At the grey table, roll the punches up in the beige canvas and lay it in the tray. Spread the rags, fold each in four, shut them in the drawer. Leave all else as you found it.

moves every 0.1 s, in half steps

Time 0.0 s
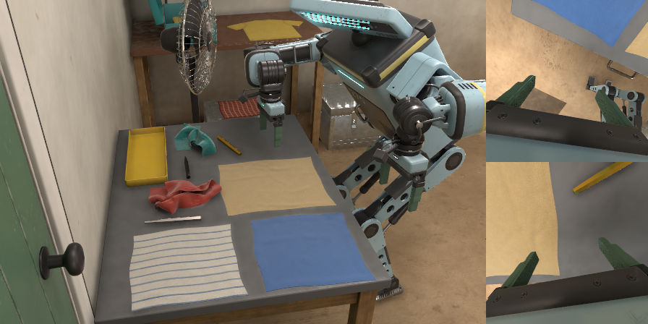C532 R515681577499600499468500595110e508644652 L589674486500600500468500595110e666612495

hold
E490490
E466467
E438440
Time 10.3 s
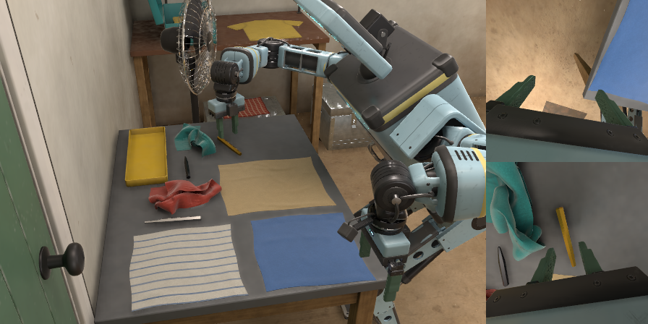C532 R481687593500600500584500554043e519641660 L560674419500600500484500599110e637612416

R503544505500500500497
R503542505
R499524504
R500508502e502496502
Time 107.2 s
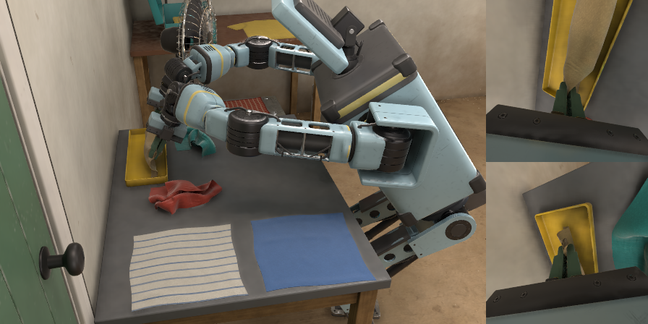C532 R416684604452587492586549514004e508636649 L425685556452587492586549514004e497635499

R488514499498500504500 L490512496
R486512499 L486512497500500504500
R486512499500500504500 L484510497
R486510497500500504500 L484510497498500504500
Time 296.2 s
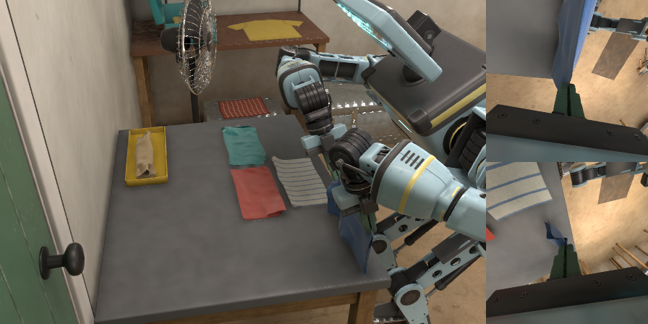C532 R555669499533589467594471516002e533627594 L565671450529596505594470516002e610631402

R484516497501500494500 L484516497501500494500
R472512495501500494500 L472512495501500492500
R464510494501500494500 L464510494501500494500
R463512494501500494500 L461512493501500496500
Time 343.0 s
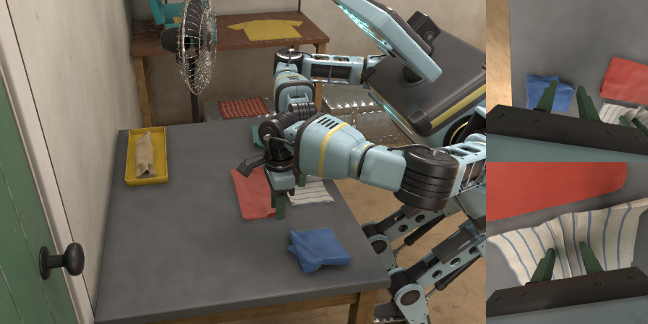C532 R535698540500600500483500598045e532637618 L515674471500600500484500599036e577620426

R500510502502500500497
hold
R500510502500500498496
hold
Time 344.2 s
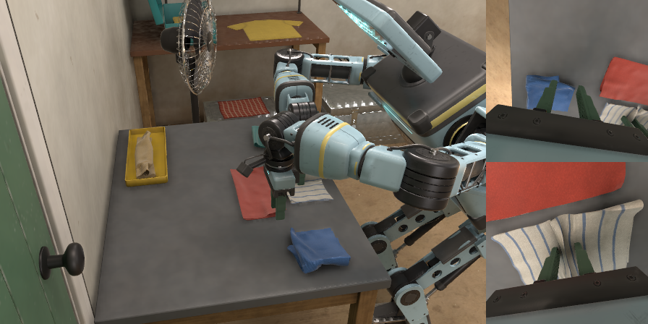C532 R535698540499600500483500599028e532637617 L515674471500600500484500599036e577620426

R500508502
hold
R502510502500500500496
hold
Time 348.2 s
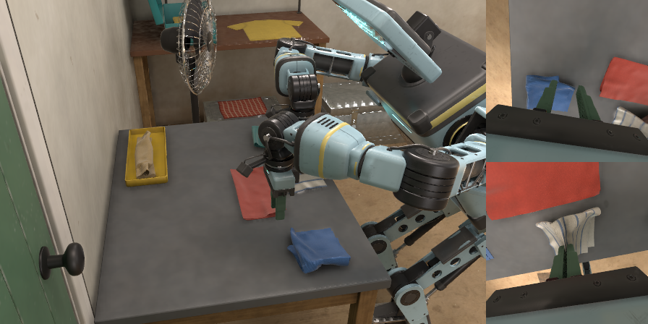C532 R535676540500600501484499599003e533628617 L515674471500600500484500599036e577620426

R498460500e504474499 Le500500500
R498462500e505476497
R498462500e505478497
R498466500e505480497
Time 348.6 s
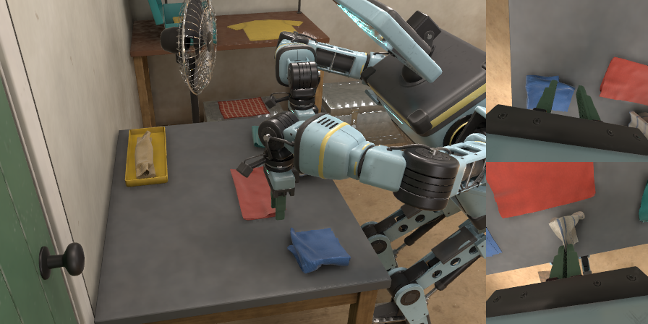C532 R535668540500600501484499599003e534623617 L515674471500600500484500599036e577620426

R498480500
hold
hold
R500500500
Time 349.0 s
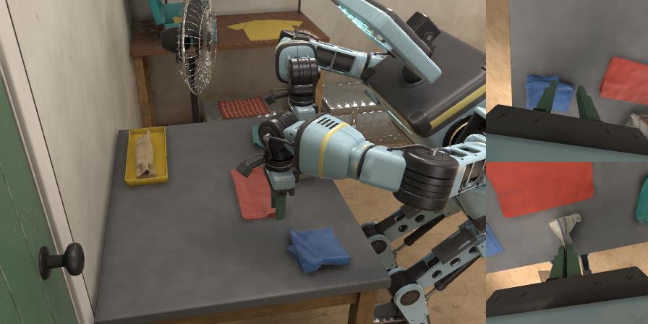C532 R534666540500600501484499599003e534621617 L515674471500600500484500599036e577620426

hold
hold
hold
hold
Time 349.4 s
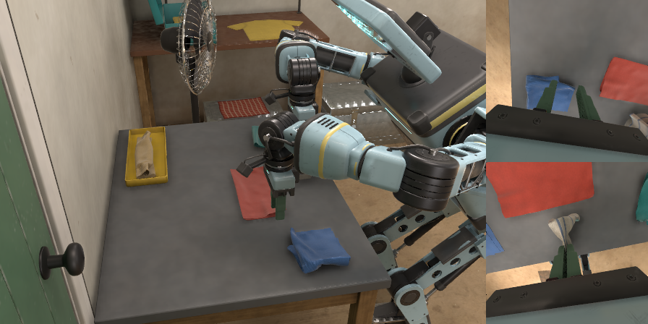C532 R534666540500600501484499599003e534621617 L515674471500600500484500599036e577620426

hold
hold
hold
hold
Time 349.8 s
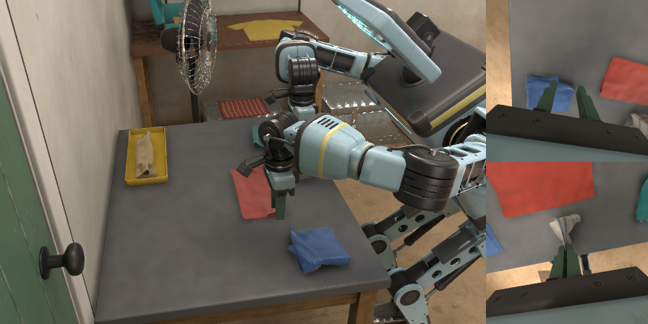C532 R534666540500600501484499599003e534621617 L515674471500600500484500599036e577620426

hold
hold
hold
hold
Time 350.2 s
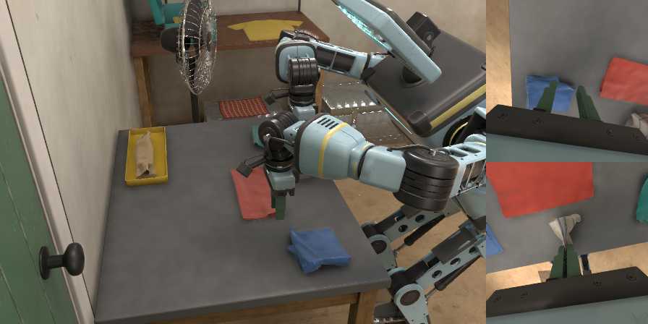C532 R534666540500600501484499599003e534621617 L515674471500600500484500599036e577620426

R502512502498500500500 L497500506500500500503
R503526505494500499500 L496500510
R503530507494500499500 L495502515
R501528508494500499500 L492502521500500500503
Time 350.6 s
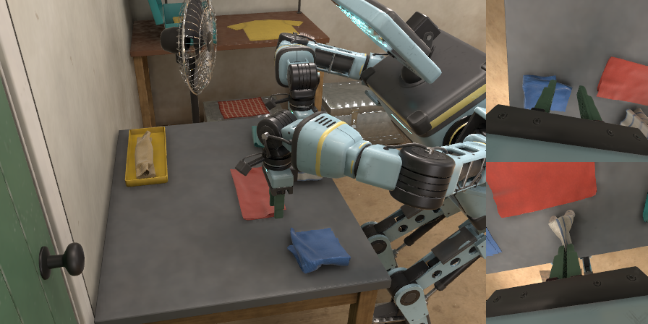C532 R535671541501600497484503599003e534624619 L514674474500600500484500599042e576620427

R500526514490500498500 L491502527
R501524520484500497500 L492504533
R499522528484500497500 L491506543
R499522532484500497500 L488508549500500502504e479494531
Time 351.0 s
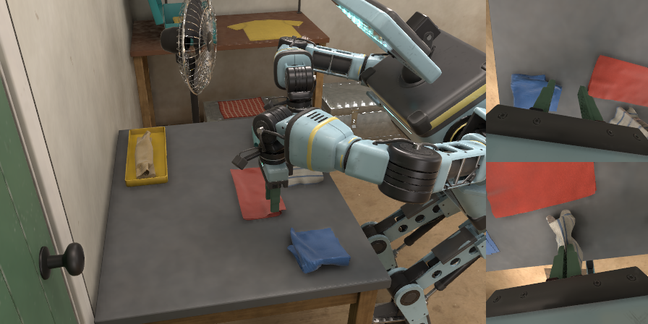C532 R535676546502599488484512598003e535630629 L513675481500600500484500599042e572620432

R496522534482500497500 L487510553
R496522534482500497500 L486508557500500500503
R496524534482500497500 L488512561
R496524534480500497500 L487512565500500500503
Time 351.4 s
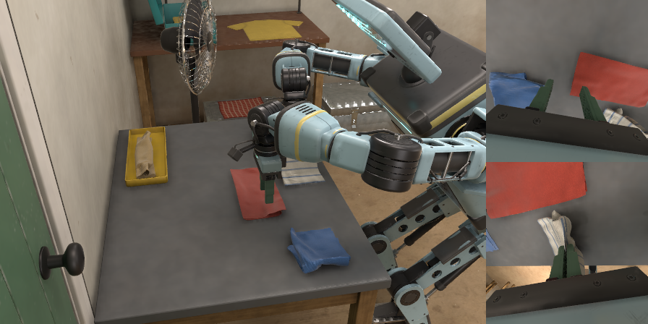C532 R534681553504597475484525595003e540637643 L510677493500600500484500599049e566620441

R496526534478500496500 L485512568
R496526534478500496500 L484514570500500500503e474500557
R496526534480500497500 L487514567
R495524532480500497500 L488512561
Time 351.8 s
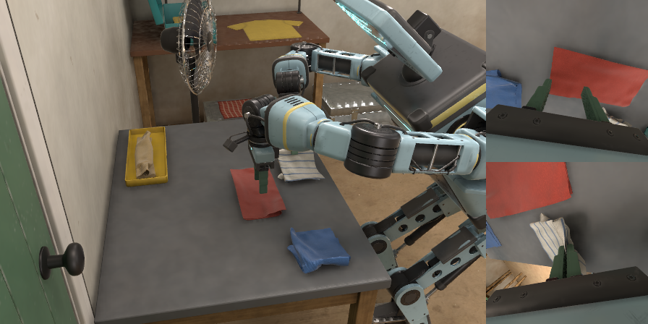C532 R533687562507591458485542589003e549644657 L506680510500600500484500599055e560621453

R495522530480500497500 L489514555
R495520528482500497500 L489512551500500502503
R496518526484500497500 L490512545
R496516526484500497500 L491510541
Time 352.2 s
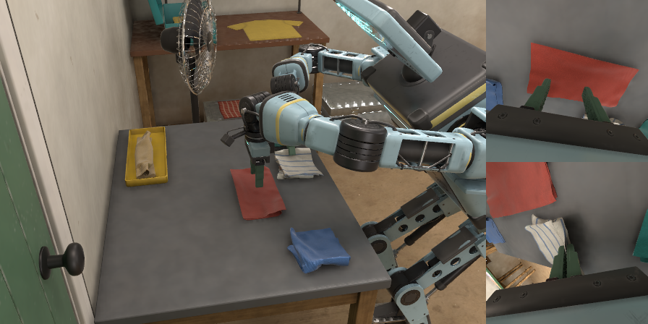C532 R531692568509584446486554583003e558649666 L504683521500600499484500599058e556624463

R496516526484500497500 L492510537
R496514522484500497500 L493510531
R498508512490502498500 L497506518
hold
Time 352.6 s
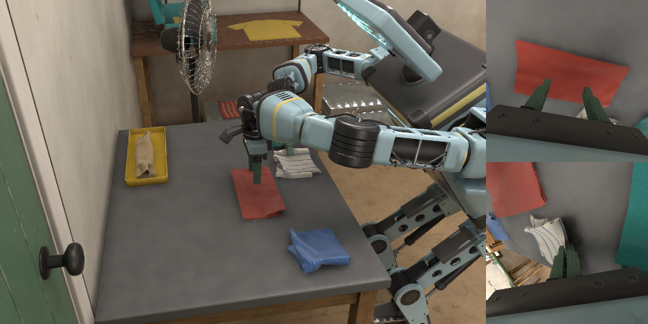C532 R531694572510579439487562578003e565651672 L503685526500600499484500599058e555625469

hold
R500500500
hold
hold
R500500500500498500510 L500506500
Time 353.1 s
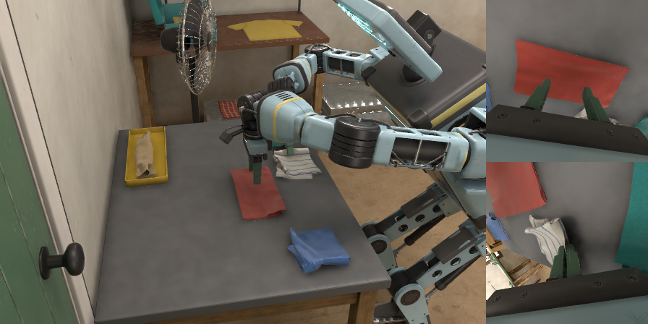C532 R531694572510579439487561578004e565650672 L503685526499600500484500599058e555625469

R502500500500498500506 L500514502e500500502
Re500494502 L500518502500500498500
L502516502
R500498500500500500505 L502516502
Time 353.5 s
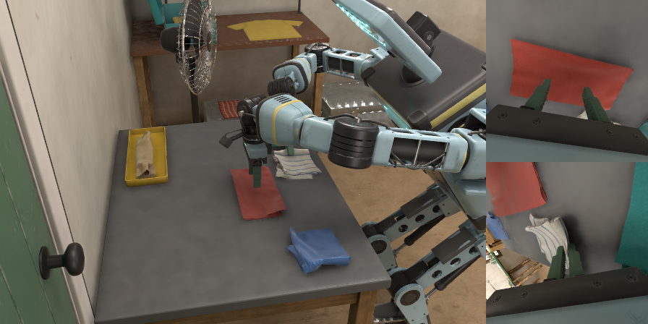C532 R531694572510579439486562578008e565650672 L503688527500600500484500599058e554626470

R500498502 L502518502
R499496506 L502518502
R498496510 L502518502
R497494516 L502518502
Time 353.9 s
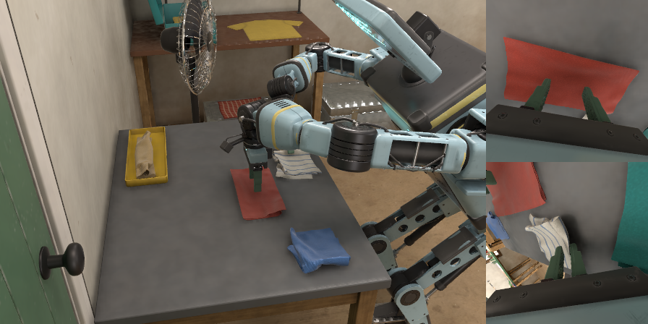C532 R531693573510579439486561578013e565649672 L503692527500600500484500599058e554628470

R497490520500500498503 L502516502
R496482524502500498500 L502514502
R496474526506500501500 L502514502
R495468528506500501500 L502514502
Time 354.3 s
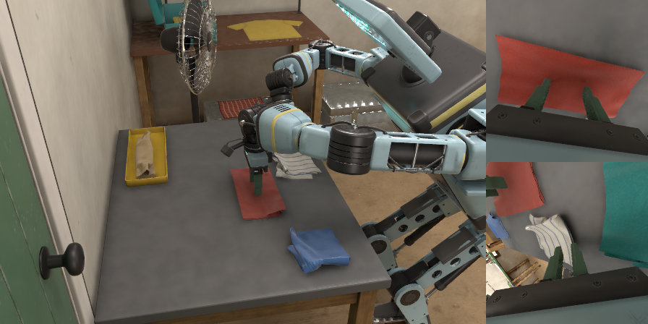C532 R530689579510580441487559579016e568648674 L504695528500600500484500599058e554630470

R495464528508498501505 L500512500
R493464529518500503500 L500508500
R491464527526500504503 L500506500
R492464525530500505500 L500504500
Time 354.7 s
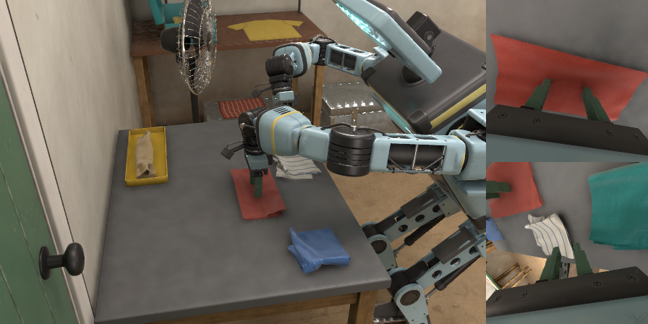C532 R529681585508588454485547587024e567644674 L504697528500600500484500599058e553631470

R492464525530500505503
R492462525530500505500 L500502500
R492464523530500505500
R494478513518500503500
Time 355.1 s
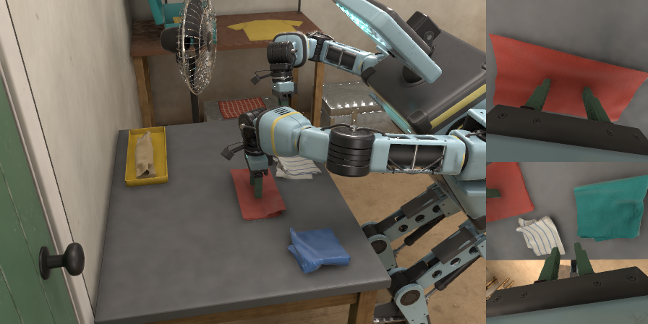C532 R527673590505596473484527595027e562639670 L504698528500600500484500599058e553632470

hold
R500500500
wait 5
R500502498
hold
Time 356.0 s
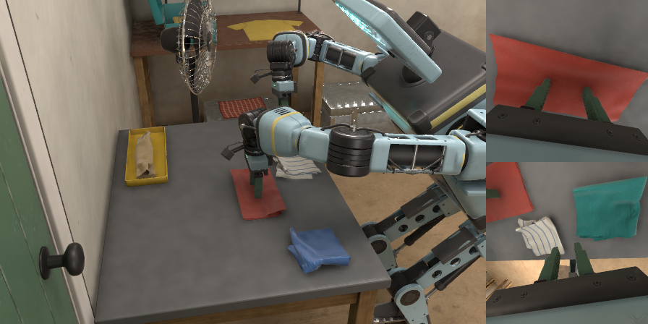C532 R527673590505596474484527595027e561639670 L504698528500600500484500599058e553632470

hold
hold
L500502500
L500506500
L500510500
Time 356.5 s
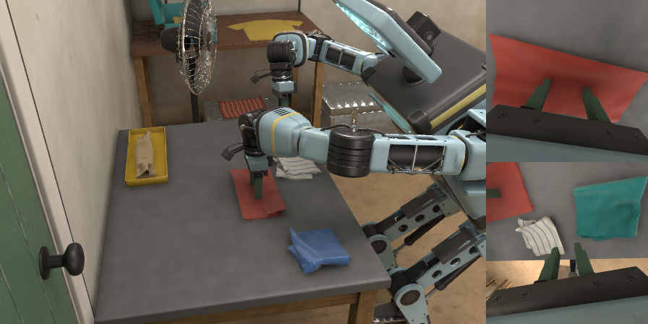C532 R527673590505596474484527595027e561639669 L504699528500600500484500599058e553632470

L500510500
L500510500
L500512500
L500512500500500500496
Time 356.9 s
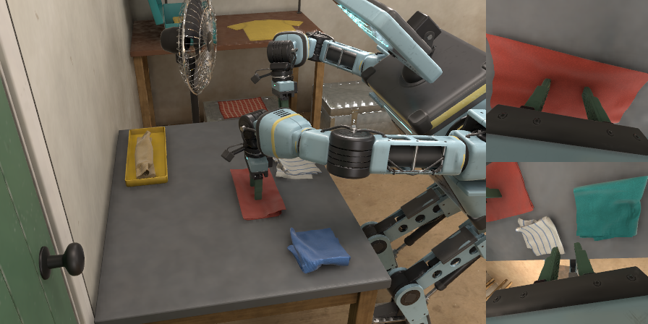C532 R527673590505596474484527595027e561639669 L504699528500600500484499599058e553633470

hold
L500510500498500498496
hold
hold
hold
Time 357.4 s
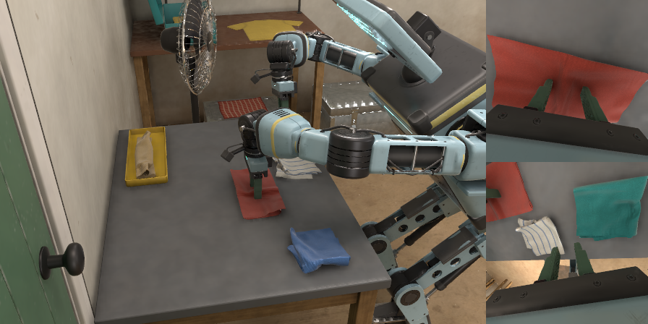C532 R527673590505596474484527595027e561639669 L504699528500600501484499599052e553633470

hold
hold
hold
hold
hold
hold
hold
L500512498
hold
L500510498
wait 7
L500512498
hold
L500510498
hold
hold
hold
hold
hold
L500512498
hold
L500510498
hold
hold
hold
hold
L500512498
hold
L500510498
hold
hold
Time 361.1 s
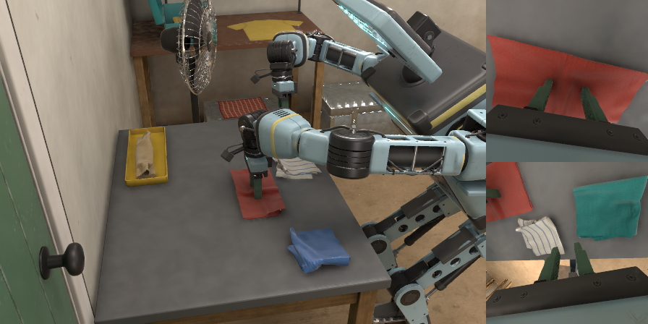C532 R527673590505596474484527595027e561639669 L504699528500600501484499599052e553633470

hold
hold
L500512498
hold
L500510498
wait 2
L500512498500500500496
hold
L500510498498500500496
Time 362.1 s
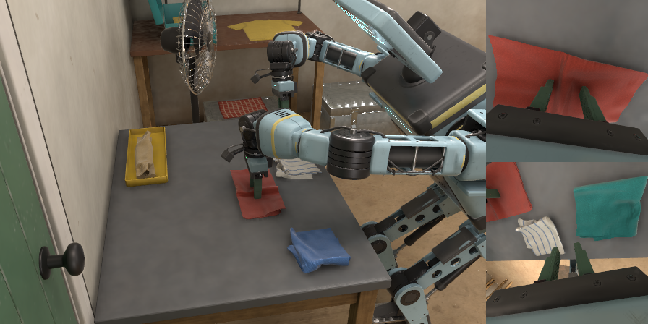C532 R527673590505596474484527595027e561639669 L504699528500600501484499599048e553633470

L500510500498500500496
hold
hold
hold
L502512498
hold
hold
L500510498
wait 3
L502512498
hold
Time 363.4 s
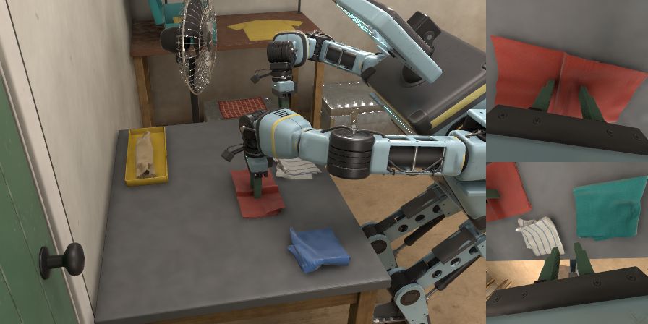C532 R527673590505596474484527595027e561639669 L504699528500600501484499599045e553633470

hold
hold
L500510498
hold
hold
L502512498
hold
hold
hold
L500510498
hold
hold
L502512498
hold
hold
hold
L500510498
hold
hold
L502512498
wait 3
L500510498
hold
hold
L502512498
hold
